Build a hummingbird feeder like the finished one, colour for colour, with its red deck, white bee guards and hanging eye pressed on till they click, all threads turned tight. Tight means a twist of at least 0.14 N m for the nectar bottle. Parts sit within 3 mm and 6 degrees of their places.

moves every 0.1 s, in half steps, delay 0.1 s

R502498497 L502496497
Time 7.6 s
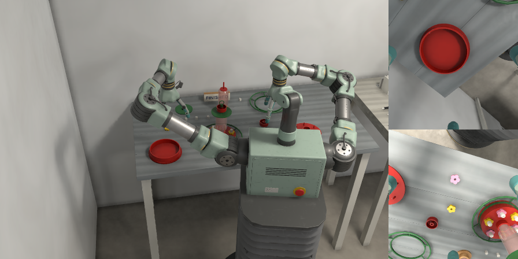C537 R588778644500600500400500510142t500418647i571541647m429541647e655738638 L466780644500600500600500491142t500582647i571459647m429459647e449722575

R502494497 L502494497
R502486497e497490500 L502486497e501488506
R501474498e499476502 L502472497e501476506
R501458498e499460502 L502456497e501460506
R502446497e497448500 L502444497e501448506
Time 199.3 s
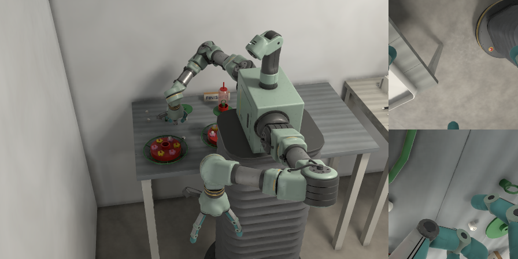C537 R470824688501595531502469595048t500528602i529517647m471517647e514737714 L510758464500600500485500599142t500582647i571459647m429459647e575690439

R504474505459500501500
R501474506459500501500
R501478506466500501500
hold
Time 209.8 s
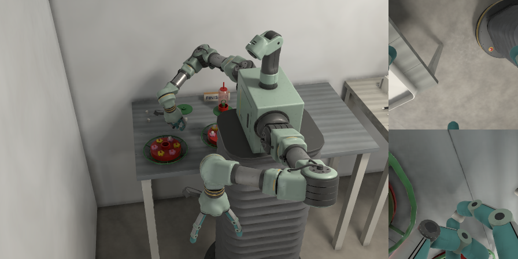C537 R472827680522595522567469567023t500528601i512507647m486508647e508740710 L510758464500600500485500599142t500582647i571459647m429459647e575690439

R484504523528518471500
R484508523526518470500
R486512525526518470500
R486516525525518468500
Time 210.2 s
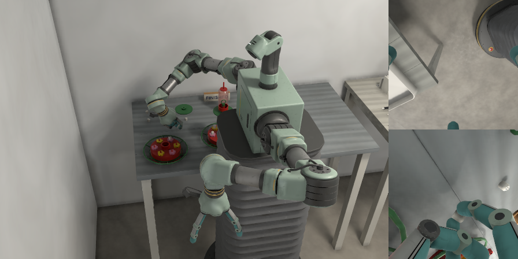C537 R470828684541586532567448554023t500529601i512507647m486508647e497743703 L510758464500600500485500599142t500582647i571459647m429459647e575691439

R488520526525518468500
R487520523520516470500
R491520518514512478500
R495520509
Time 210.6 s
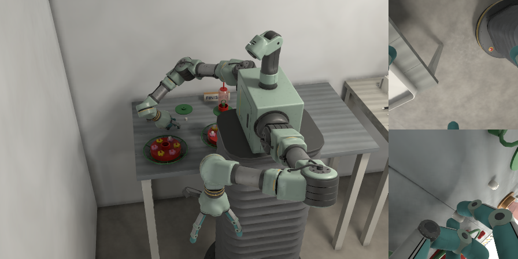C537 R468831688558572537560431539023t500528601i512507647m486508647e487747692 L510758464500600500485500599142t500582647i571459647m429459647e575691439

R502520504
R503516502
R503510500
hold
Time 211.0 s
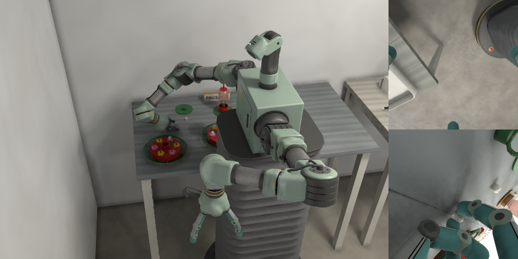C537 R468834689562569538559428537023t500529601i512507647m486508647e484751688 L510758464500600500485500599142t500582647i571459647m429459647e575691439

hold
hold
R502498501
hold
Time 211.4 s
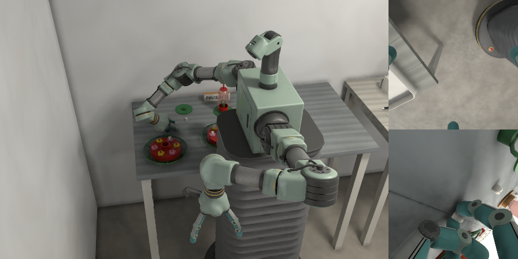C537 R468835689561569538559428537023t500528601i512507647m486508647e484751687 L510758464500600500485500599142t500582647i571459647m429459647e575691439

hold
hold
R503498502
hold
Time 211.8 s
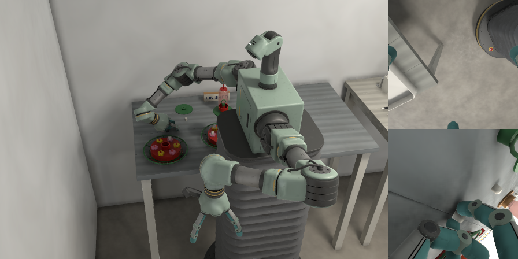C537 R468835689561569538559428537023t500529601i512507647m486508647e484751687 L510758464500600500485500599142t500582647i571459647m429459647e575691439

hold
R503498502
hold
hold
hold
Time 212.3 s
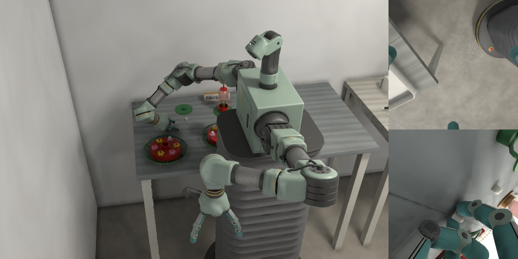C537 R468835689561569538559428537023t500528601i512507647m486508647e484751688 L510758464500600500485500599142t500582647i571459647m429459647e575691439

Rt500499501i501501500m499501500
hold
Rt500499500i501501500m499501500
Rt500500499i502501500m498501500
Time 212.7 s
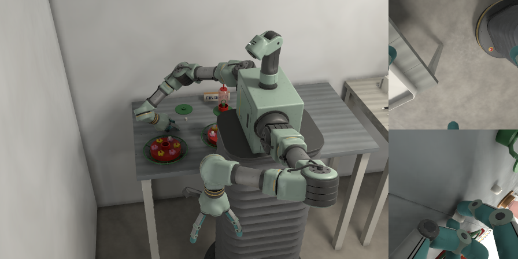C537 R468835690561569538559428537024t500528602i513507647m485508647e484751688 L510758464500600500485500599142t500582647i571459647m429459647e575691439

hold
Rt500501501
Ri501501500m499501500
Rt500500501i501501500m499501500
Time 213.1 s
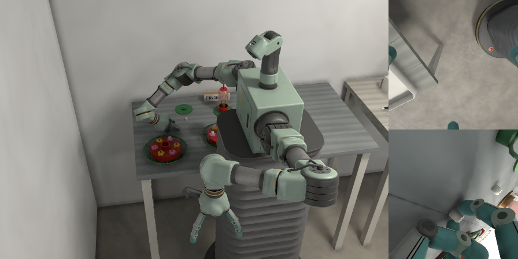C537 R468835690561569538559428537026t500528601i515508647m484509647e484751688 L510758464500600500485500599142t500582647i571459647m429459647e575691439

Ri501501500m499501500
Ri501501500m499501500
Ri501501500m498501500
Rt500500499i501501500
Rt500501500i501501500
Rt500500501i502501500m498501500
R502488501t500500501i513507500m489506500
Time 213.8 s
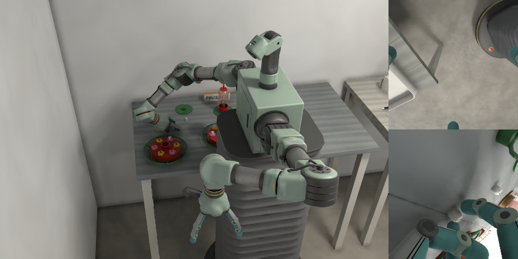C537 R468835690561569538559428537030t500529602i517510647m481511647e484751688 L510758464500600500485500599142t500582647i571459647m429459647e575691439

R502470501
R502452501
R503444500
R503450500498500506500
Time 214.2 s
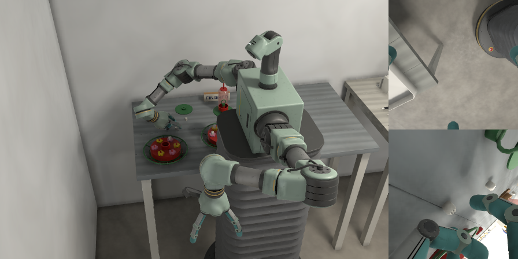C537 R468830690561570538559428537047t500528602i528516647m471516647e484749689 L510758464500600500485500599142t500582647i571459647m429459647e575691439

R506464499491500515500
R504476501485502526500
R506482502480502532500
R506484502479500534500
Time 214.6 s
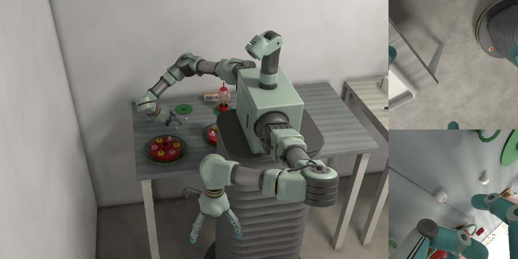C537 R468825689556575535563434540048t500528602i529517647m471517647e488743695 L510758464500600500485500599142t500582647i571459647m429459647e575691439

R506484502479500534500
R506484502479500534500
R504482501477500536500
R506484502477500536500
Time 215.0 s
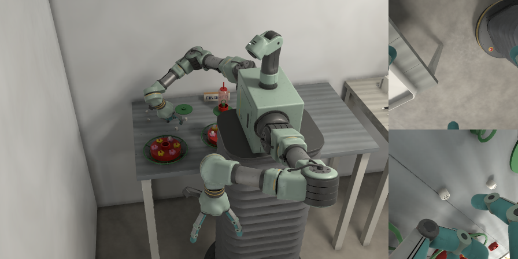C537 R468823689541588525575452546048t500528602i529517647m470517647e499740705 L510758464500600500485500599142t500582647i571459647m429459647e575691439

R505484504477500536500
R506484505479500534500
R508484503479500534500
R506484502479500534500
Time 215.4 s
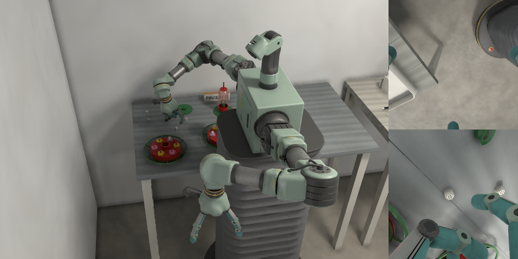C537 R468821690520597513582476551048t500528603i529517647m470517647e511736713 L510758464500600500485500599142t500582647i571459647m429459647e575691439

R508486503479500534500
R506486502482500529500
R504490501488500519500
hold
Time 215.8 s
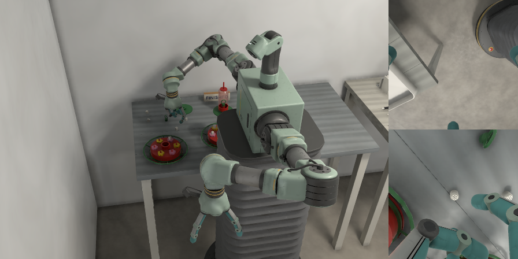C537 R468819690502600502585497553048t500528602i529517647m470517647e522731718 L510758464500600500485500599142t500582647i571459647m429459647e575690439

hold
hold
hold
Rt500496511
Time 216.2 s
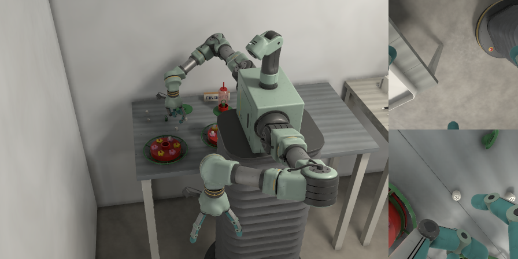C537 R468819689500600500585500553048t500528603i529517647m470517647e524729719 L510758464500600500485500599142t500582647i571459647m429459647e575690439

Rt500483529
Rt500472536
Rt500475524
Rt500474514
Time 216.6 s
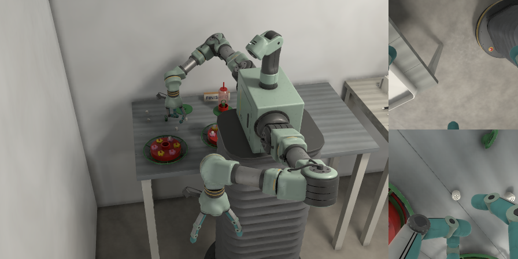C537 R468819689500600500585500553035t500509633i529517647m470517647e524729719 L510758464500600500485500599142t500582647i571459647m429459647e575690439

Rt500475509
Rt500476507
Rt500483501
Rt500487499
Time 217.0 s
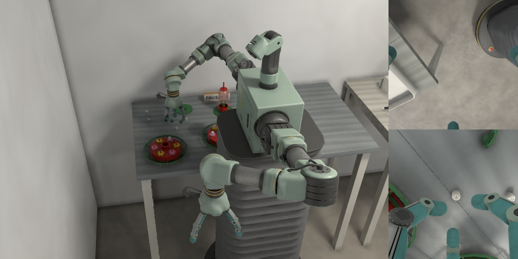C537 R468819689500600500585500553043t500480645i529517647m470517647e524729719 L510758464500600500485500599142t500582647i571459647m429459647e575690439

Rt500494498
Rt500491502
hold
hold
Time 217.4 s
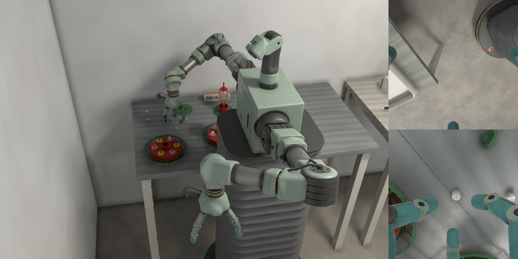C537 R468819689500600500585500553050t500469645i529517647m470517647e524729719 L510758464500600500485500599142t500582647i571459647m429459647e575690439

hold
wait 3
R506524502t500508500i495498500m505497499
R511552506t500510500
R511572506t500505500i495497500m505497500
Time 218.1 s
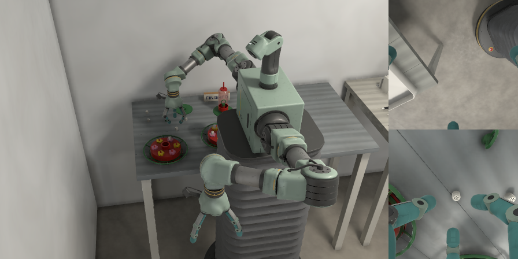C537 R468821690500600500585500553047t500470646i528516647m472516647e524730719 L510758464500600500485500599142t500582647i571459647m429459647e575690439

R508570503t500504500i495497500m504498500
R504552501i496497500m504498500
R503534500t500503499i496498498m504498498
Rt500511496i486492494m514492494
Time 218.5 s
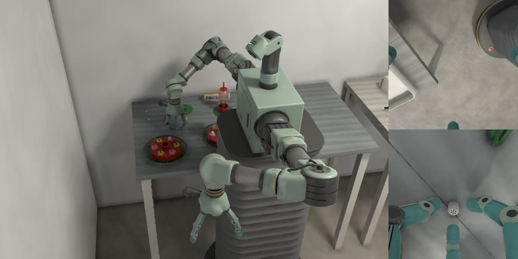C537 R469832690501600500585499553035t500475646i522513647m477513647e522734718 L510758464500600500485500599142t500582647i571459647m429459647e575690439

Rt500503499i495497498m504498498
Rt500507497i490494496m510494496
Rt500494502i506504503m494503503
Rt500495502
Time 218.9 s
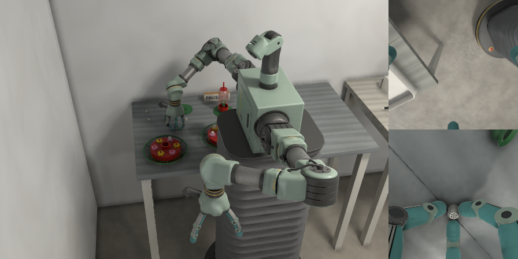C537 R469833690500600500585500553016t500482644i513508643m486508643e521735717 L510758464500600500485500599142t500582647i571459647m429459647e575690439

Rt500494503m493504504
Rt500502502i499499502m501500502
Rt500504501i497498501
Rt500505500m504498500
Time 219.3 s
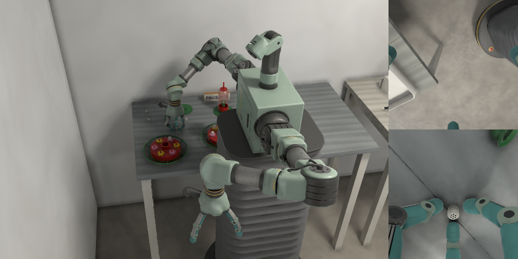C537 R469833690500600500585500553028t500478647i519511647m481511647e521735717 L510758464500600500485500599142t500582647i571459647m429459647e575690439

Rt500506500i495497500m505497500
Rt500506500i495497500m505497500
Rt500506500i495497500
Rt500506500i495497500m505497500
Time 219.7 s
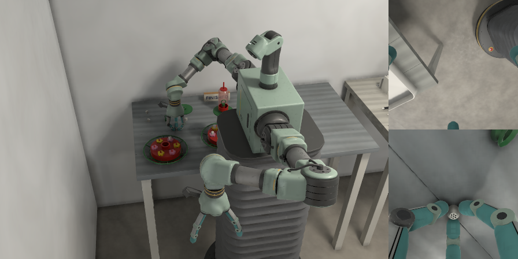C537 R469833690500600500585500553015t500485647i513508647m486508647e521735717 L510758464500600500485500599142t500582647i571459647m429459647e575690439

Rt500502499i498499499m502499499
Rt500504497i494496496m506497496
Rt500506496i491495494m509495494
R503494500i492495495
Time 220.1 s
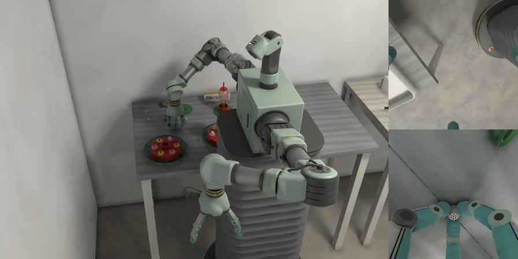C537 R469833690500600500585500553011t500487647i512507647m488507646e521735717 L510758464500600500485500599142t500582647i571459647m429459647e575690439

R503484500m508496496
R503466492500504500500
R502448481500506500500
R503436457500510500500
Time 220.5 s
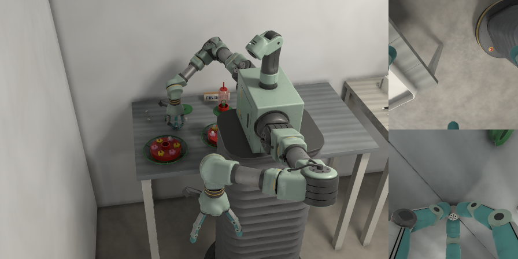C537 R469830690500600500585500552010t500487646i511506646m488507646e522734718 L510758464500600500485500599142t500582647i571459647m429459647e575690439

R506434431500514500500
R505438405500518500500
R507446387500522500500
R507454377500522500500
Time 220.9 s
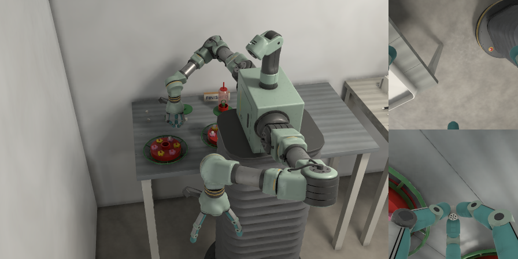C537 R470820679500600500589500545010t500487646i511506646m488507646e521732718 L510758464500600500485500599142t500582647i571459647m429459647e575690439

R508462372500522500500
R508472375500522500500
R507480384500520500500
R506488404500516500500
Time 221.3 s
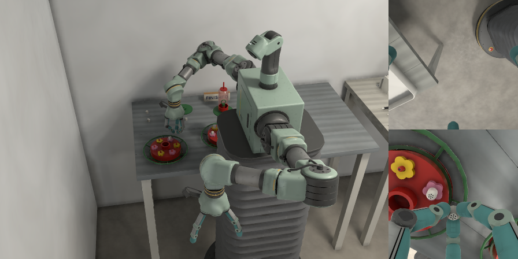C537 R471815658500600500594500534010t500487646i511506646m488507646e513737714 L510758464500600500485500599142t500582647i571459647m429459647e575690439

R506492431500512500500
R505496458
R503498480497504500500m507495496
hold
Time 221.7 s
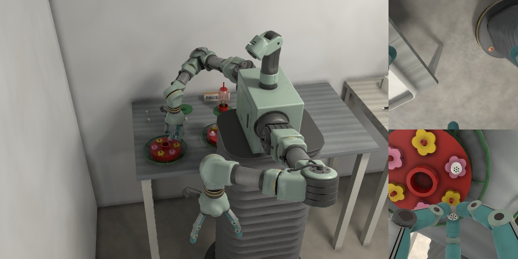C537 R471814647500600501596500527010t500487646i511506646m488507646e504742708 L510758464500600500485500599142t500582647i571459647m429459647e575690439

hold
R502498501500500500500
hold
hold
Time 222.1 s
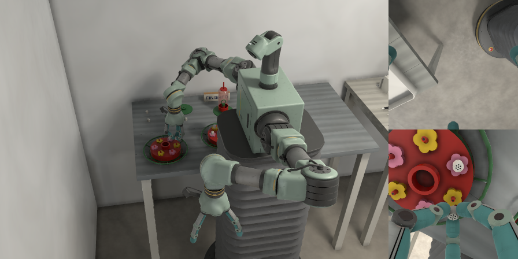C537 R471814646500600500596500527010t500487646i511506646m488506646e504742708 L510758464500600500485500599142t500582647i571459647m429459647e575691439

R503512500500496503500
R503524500499492504500
R504534501498490506500
R503532500498488506500
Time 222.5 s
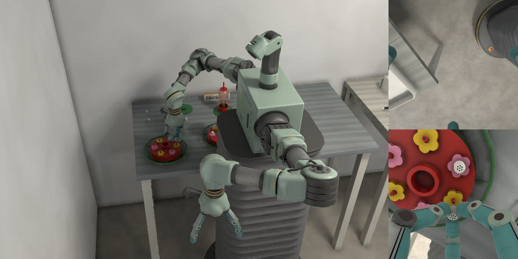C537 R471816646499600500596501529010t500487646i511506646m488506646e504743707 L510758464500600500485500599142t500582647i571459647m429459647e575691439

R502526501
R502518501
R502514501
R502514501
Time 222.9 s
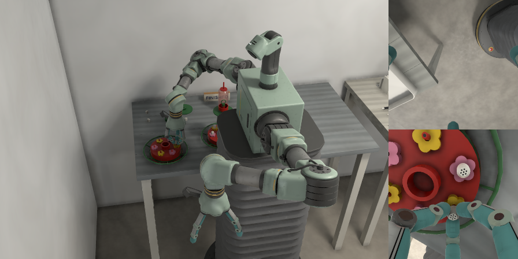C537 R471820646497600499594503533010t500487646i511506646m488506646e505745707 L510758464500600500485500599142t500582647i571459647m429459647e575691439

hold
hold
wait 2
Rt500503498i497498498m504498498
Rt500501500i499500500m501500500
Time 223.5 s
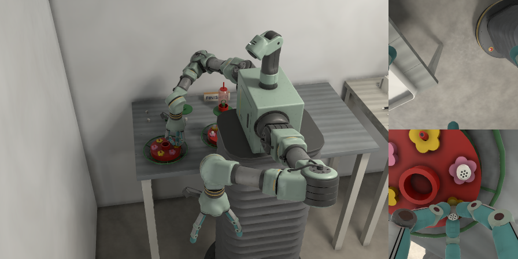C537 R471822646497600499594503533010t500487646i511506646m488506646e505746707 L510758464500600500485500599142t500582647i571459647m429459647e575691439

Rt500498500i501501500m499501500
Rt500497500i502501500m497501500
Rt500496500i503502500m496502500
Rt500495500i505502500m495503500
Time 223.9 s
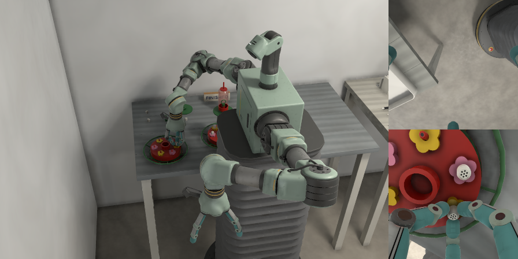C537 R471822646497600499594503533014t500485646i513507646m486507646e505746707 L510758464500600500485500599142t500582647i571459647m429459647e575690439

Rt500496500i504502500m497502500
Rt500497500
hold
hold
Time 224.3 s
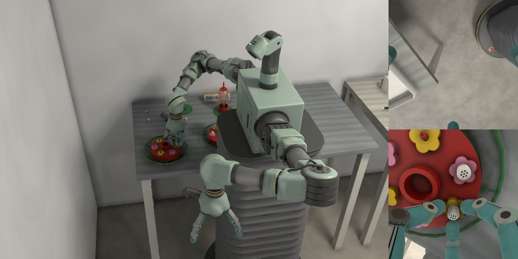C537 R471822646497600499594503533024t500480647i517510646m482510646e505746707 L510758464500600500485500599142t500582647i571459647m429459647e575691439

R502492501i501501500
R502482501
R504470508
R505458519500502500500
R510458543500506500500
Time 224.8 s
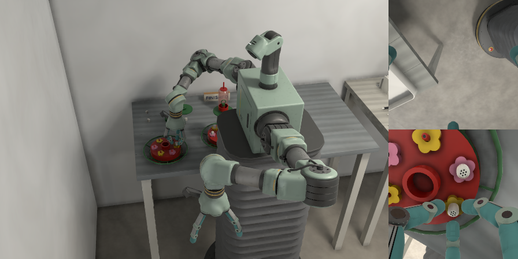C537 R471819646497600499594504533025t500480647i518510646m482510646e505745708 L510758464500600500485500599142t500582647i571459647m429459647e575691439

R513466571501508498500
R518482598500510497500
R520498617501510496500
R523508627501512496500
